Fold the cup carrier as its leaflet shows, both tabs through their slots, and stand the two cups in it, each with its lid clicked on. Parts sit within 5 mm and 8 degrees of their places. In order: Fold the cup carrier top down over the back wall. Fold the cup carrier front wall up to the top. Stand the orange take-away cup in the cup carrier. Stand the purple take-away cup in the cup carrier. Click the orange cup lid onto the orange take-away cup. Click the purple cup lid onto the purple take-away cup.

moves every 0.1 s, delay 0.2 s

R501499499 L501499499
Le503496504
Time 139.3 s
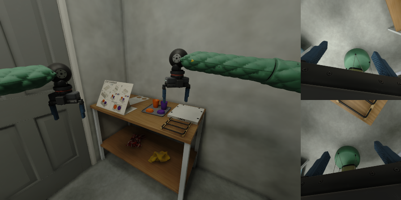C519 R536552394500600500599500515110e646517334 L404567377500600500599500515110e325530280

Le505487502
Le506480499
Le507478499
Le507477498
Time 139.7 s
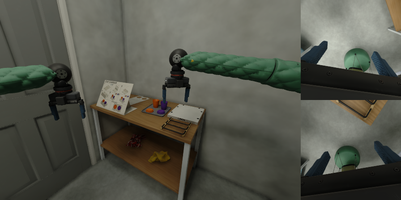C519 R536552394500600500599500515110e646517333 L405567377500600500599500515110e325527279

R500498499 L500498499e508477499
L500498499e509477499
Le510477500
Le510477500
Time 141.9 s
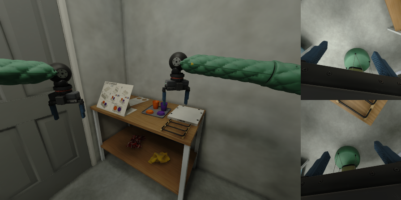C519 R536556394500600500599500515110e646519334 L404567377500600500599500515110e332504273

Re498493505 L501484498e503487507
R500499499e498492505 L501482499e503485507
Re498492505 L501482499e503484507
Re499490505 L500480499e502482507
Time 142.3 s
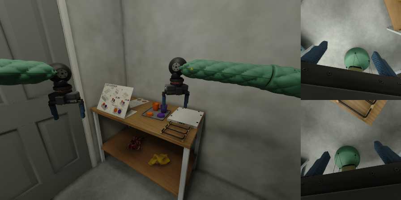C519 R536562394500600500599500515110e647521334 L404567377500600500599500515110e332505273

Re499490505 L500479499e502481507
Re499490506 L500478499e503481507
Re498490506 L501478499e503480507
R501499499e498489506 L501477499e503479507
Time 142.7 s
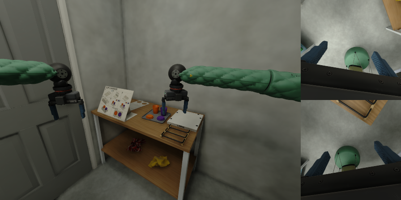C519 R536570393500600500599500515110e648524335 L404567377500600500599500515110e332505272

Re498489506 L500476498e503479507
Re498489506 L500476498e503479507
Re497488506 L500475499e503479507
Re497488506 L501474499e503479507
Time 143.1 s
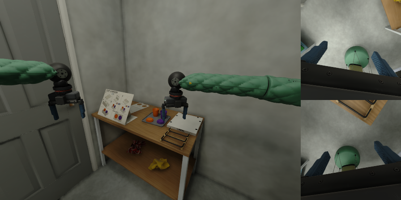C519 R536579393500600500599500515110e649528335 L404567376500600500599500515110e332505272

Re497489506 L501474499e503479507
Re497489506 L500473499e503478507
Re497489506 L500475499e503479507
Re497489506 L500476499e503479507
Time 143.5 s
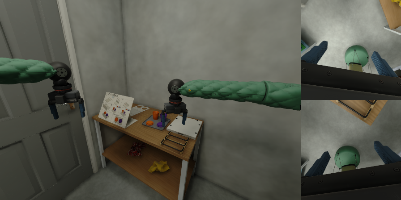C519 R536588393500600500599500515110e649532336 L404566377500600500599500515110e332505272

Re496489506 L500478498e503479507
Re496489506 L500478498e503480507
Re496489506 L501478499e503481508
Re496489506 L501477499e503480508
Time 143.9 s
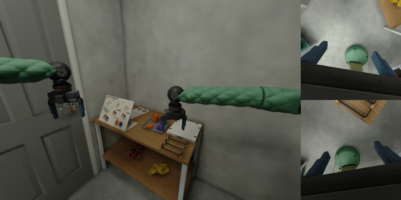C519 R536597393500600500599500515110e649535337 L404566376500600500599500515110e332504272

Re496489506 L501477499e503479508
Re496488506 L500476498e503479507
Re495489506 L500477498e503480508
Re495489507 L500478499e503480508
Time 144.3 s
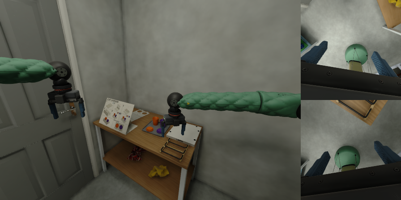C519 R536605393500600500599500515110e649538337 L404565376500600500599500515110e332505272

Re495489507 L500478499e503479508
Re495489507 L500478499e503479508
R500498498e495488507 L501478499e503479508
Re495488507 L501480498e503479508
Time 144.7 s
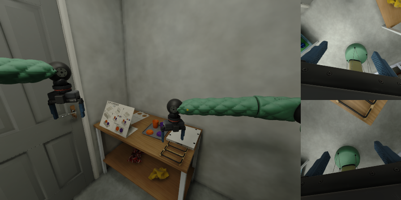C519 R536614393500600500599500515110e649542338 L404566376500600500599500515110e332505272

Re494489506 L501482498e503481508
Re494491506 L500483499e503484508
Re495493506 L500484499e503486508
Re495494506 L500485499e503488508
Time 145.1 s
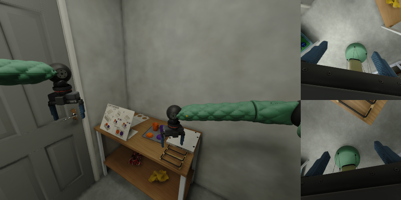C519 R536623393500600500599500515110e649545339 L404567376500600500599500515110e332505272

Re495495505 L501485499e503488508
Re495496505 L501488498e504491508
Re495496505 L501489498e504492508
Re495497505 L500491498e503494508
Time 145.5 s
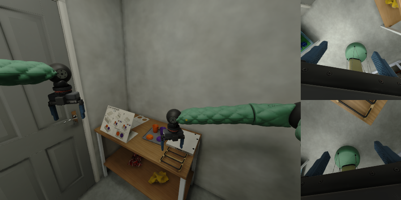C519 R536629393500600500599500515110e649547340 L404567376500600500599500515110e332505272

L500491499e503494508
L500494499e504496509
R501498499 L501496499
hold
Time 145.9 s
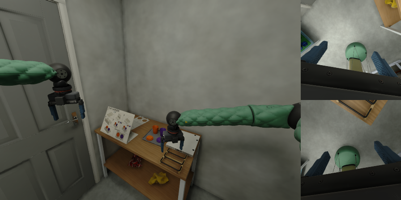C519 R536632393500600500599500515110e648548340 L404567376500600500599500515110e332504271

hold
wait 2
B502501499
B504502498
B505503496
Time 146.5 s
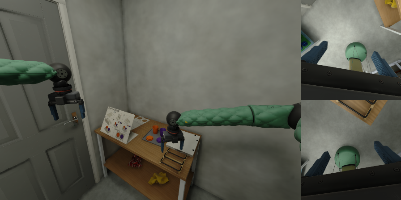C519 R536632393500600500599500515110e648548340 L405567376500600500599500515110e332504271

B507504495
B510506494
B512507493
B514508491
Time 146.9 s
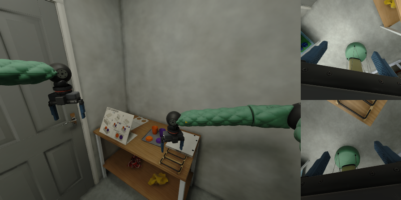C519 R536632393500600500599500515110e648548340 L404567376500600500599500515110e332504271

B516509489
B517510488
L500498498 B519511487
B521512487
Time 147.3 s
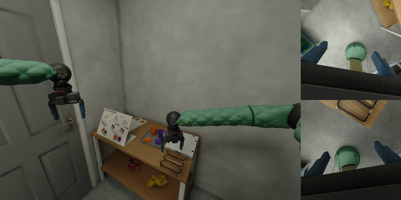C519 R536632393500600500599500515110e648548340 L404567376500600500599500515110e332504270

B523512486
B524513484
B525514483
B527515482
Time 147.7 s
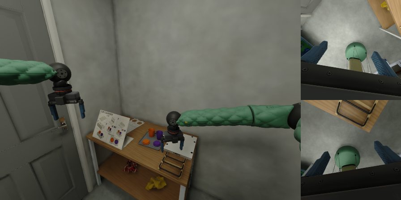C519 R536631393500600500599500515110e648548340 L404567376500600500599500515110e332504270

B529516482
B531517481
B532518479
B532518479
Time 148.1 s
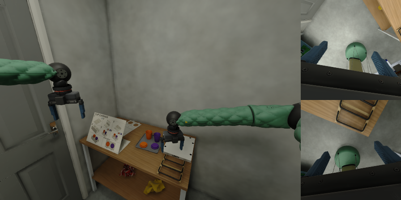C519 R536631393500600500599500515110e648548340 L404567376500600500599500515110e332504269

B533518478
B534519478
B535520477
B536520477
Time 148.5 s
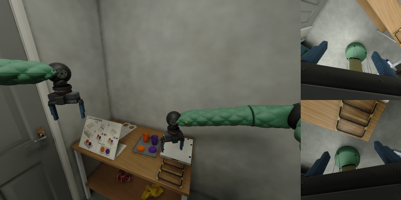C519 R536632393500600500599500515110e649548340 L404567376500600500599500515110e333504268

B536519477
B537520477
B536520477
B537520476
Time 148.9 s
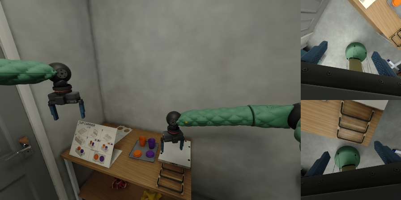C519 R536632393500600500599500515110e649548340 L404567376500600500599500515110e333504269

B537520476
L501498499 B536520476
B537520476
R500499499 B536520477
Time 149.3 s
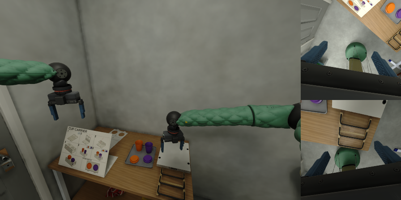C519 R536631393500600500599500515110e649548340 L404567376500600500599500515110e333504268

B536520477
B535519477
B534519478
B534519478
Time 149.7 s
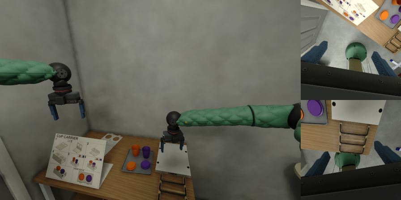C519 R536632393500600500599500515110e649548340 L404567376500600500599500515110e333504268

B533518478
B533518478
B531517480
B530517481
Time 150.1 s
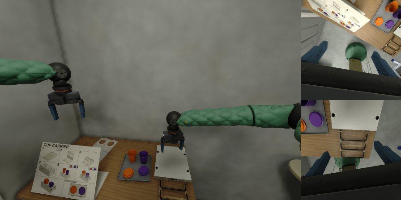C519 R536631393500600500599500515110e649548340 L404567376500600500599500515110e333504269

B529516482
B527515483
B525514483
B524513484
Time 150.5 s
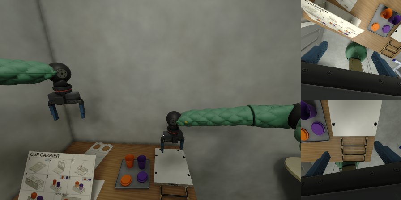C519 R536632393500600500599500515110e649548339 L404567376500600500599500515110e333504269

B523513485
B521512487
B519511487
B517509489
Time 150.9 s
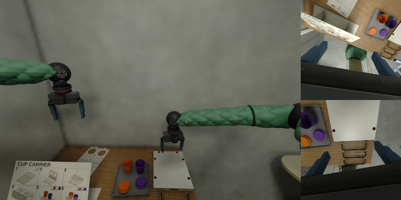C519 R536631393500600500599500515110e648548340 L404567376500600500599500515110e332504269

B515509490
B513508491
B512507492
B510505494
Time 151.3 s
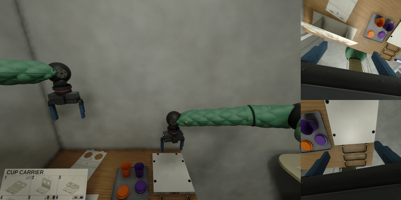C519 R536632392500600500599500515110e649548340 L404567376500600500599500515110e332504270

B508504495
B506503496
hold
hold
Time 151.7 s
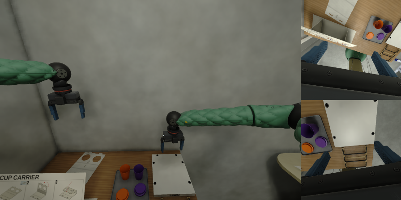C519 R536632393500600500599500515110e649548340 L404567376500600500599500515110e332504270

hold
L500503501500500500460
L498511506500501500460
L495524513500502500460
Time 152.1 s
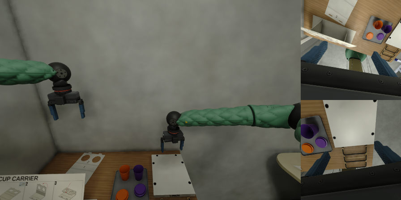C519 R536631393500600500599500515110e648548340 L404567376500600500599500515110e332504271

L492532517500503500460e505512522
L490540521500503500480e506515525
L490543522501503500500e506517527
L490545522501503500500e507520529
